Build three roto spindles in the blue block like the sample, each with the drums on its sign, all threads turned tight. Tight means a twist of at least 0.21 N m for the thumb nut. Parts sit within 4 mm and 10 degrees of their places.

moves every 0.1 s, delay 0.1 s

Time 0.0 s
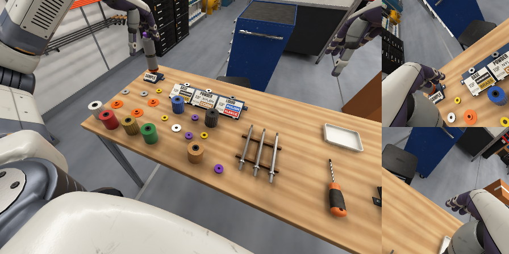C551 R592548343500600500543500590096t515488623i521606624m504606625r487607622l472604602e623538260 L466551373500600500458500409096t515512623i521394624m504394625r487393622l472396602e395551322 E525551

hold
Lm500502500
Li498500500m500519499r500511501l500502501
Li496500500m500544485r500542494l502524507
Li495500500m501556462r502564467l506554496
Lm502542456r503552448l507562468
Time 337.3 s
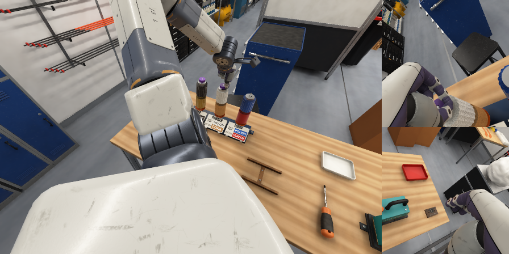C550 R645549225500600500598500520096t515488623i521606624m504606625r487607622l472604602e597539150 L543604401501600500460500408000t514457619i519453618m507455563r490457556l478458551e471506354 E579549

hold
Lt501506505i496487507m500501512r500503510l501503509
Li497487506m500501509r500503507l501502506
Lt501521503i497473505
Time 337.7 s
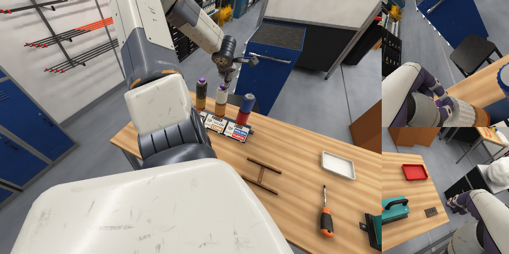C550 R645549225500600500598500520096t515488623i521606624m504606625r487607622l472604602e596539150 L543603401501600500458500409000t514461623i518451621m507457568r490459561l479460555e470506354 E579549

Lt501525500i498469503m500500502r500500502l500500502
Li497466502m500500502r500500502
Lt500510499i498477499m500500503
Lt499502500i499496500r500500502l500500501
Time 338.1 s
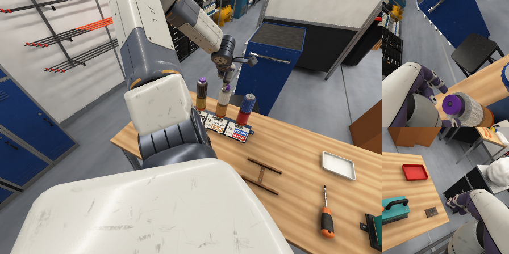C550 R645549225500600500598500520096t515488623i521606624m504606625r487607622l472604602e597539150 L542603402500600500459500409032t515485624i515419625m507457573r490460565l479461559e471505353 E579549

Li500505501
Lt500499500i500508501
hold
hold
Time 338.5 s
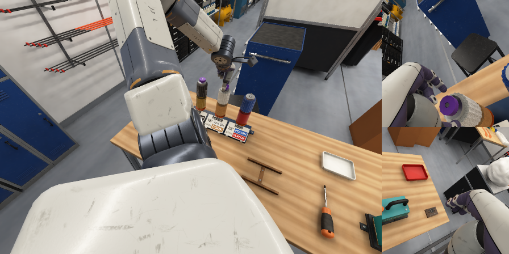C550 R645549225500600500598500520096t515488623i521606624m504606625r487607622l472604602e597539150 L542603402500600500459500409032t515485624i515420625m507457575r490460566l478461559e471505353 E579549

hold
hold
hold
hold
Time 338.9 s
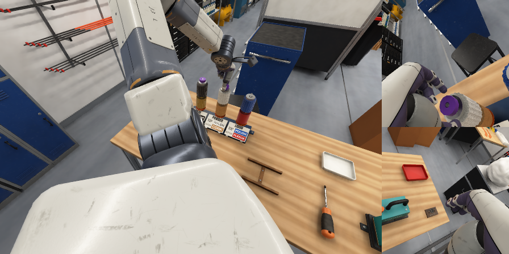C550 R645549225500600500598500520096t515488623i521606624m504606625r487607622l472604602e597539150 L542604402500600500459500409031t515485624i515421625m507457575r490460566l478461559e471505353 E579549

L500500499
hold
hold
hold
hold
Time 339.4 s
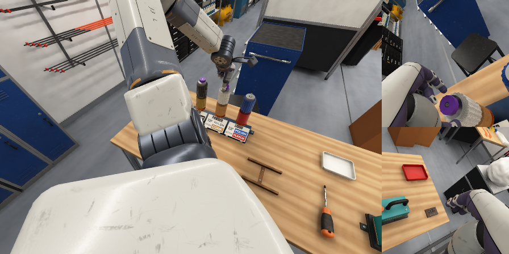C550 R645549225500600500598500520096t515488623i521606624m504606625r487607622l472604602e597539150 L542604402500600500459500409031t515485624i515421625m507457575r490460566l478461559e471505353 E579549

hold
L500501500
hold
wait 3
L500500500500495500500t500497500i500505500
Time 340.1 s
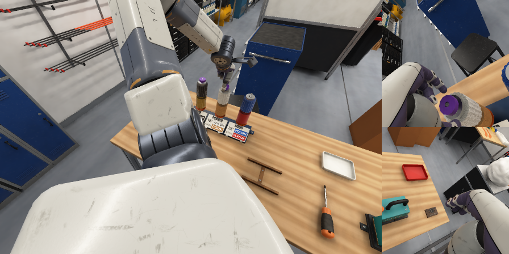C550 R645549225500600500598500520096t515488623i521606624m504606625r487607622l472604602e597539150 L542604402500600500459500409031t515485624i515421625m507457575r490460566l478461559e471505353 E579549

L500500500500488500500
L500500500500476500500i500505500
L501500500500466501500t500497500
L501500500500460501500i501504499m500500499e522511514
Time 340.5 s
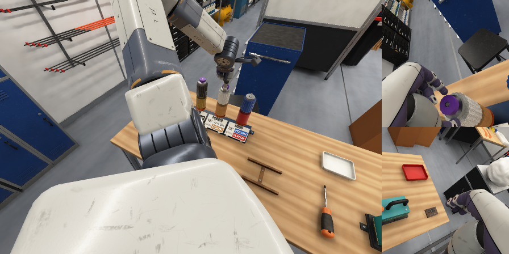C550 R645549225500600500598500520096t515488623i521606624m504606625r487607622l472604602e597539150 L542604402500600500471500404027t515482624i515425625m507457575r490460566l478461559e472507355 E579549

L501501500500462500500t501487498i502514497m500500497r500500498l501500498
L500501500500476500500t500497500i500504500m499500500r499500500l501500500
Lt501489498i501510498m500500498r500500498l500500499
Lt500503501i499493501m500500502r500500501l500500501
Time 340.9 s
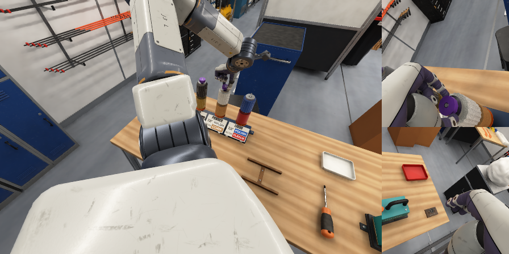C550 R645549225500600500598500520096t515488623i521606624m504606625r487607622l472604602e597539150 L542604402500600500526500403016t515476623i516433624m506457573r490460565l479461558e479512360 E579549

L499500499500500500500t500504501i499493501
Lt500505501i499492501
Lt500502500i500498500
Li500501500
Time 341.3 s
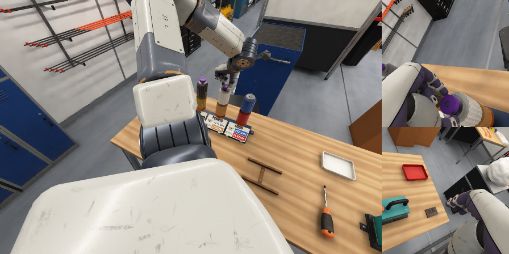C550 R645549225500600500598500520096t515488623i521606624m504606625r487607622l472604602e597539150 L542604401500600500527500404023t515479624i515426626m506457575r490460566l479461559e480512360 E579549

Lt500499500
L500499501
hold
L500500501
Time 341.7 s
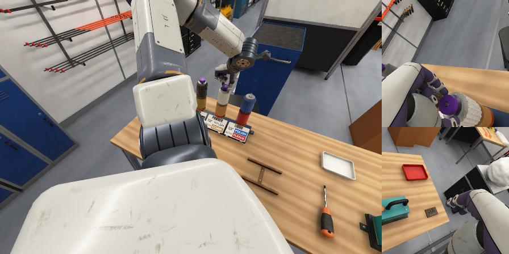C550 R645549225500600500598500520096t515488623i521606624m504606625r487607622l472604602e597539150 L542604402500600500527500404022t515479624i515427626m506457575r490460566l479461559e480512360 E579549

hold
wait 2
Lt500495500i500506500
L499500499
Lt500495500i500506500
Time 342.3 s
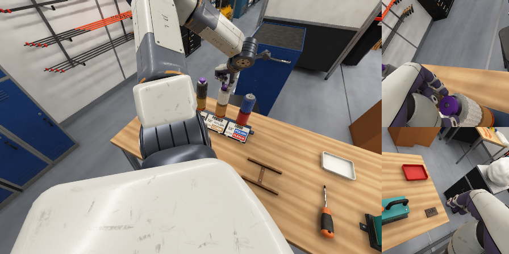C550 R645549225500600500598500520096t515488623i521606624m504606625r487607622l472604602e597539150 L542604402500600500527500404019t515477624i515430626m506457575r490460566l479461559e480512360 E579549

Lt499500500i500502500
Lt501485496i502516495m500500498r500500499l500500499
Lt503469489i505531488m500500497r500500497l500500497
Lt505458480i507540479m500500497l501500497
Lt505459481i507538480m500500497r500500497
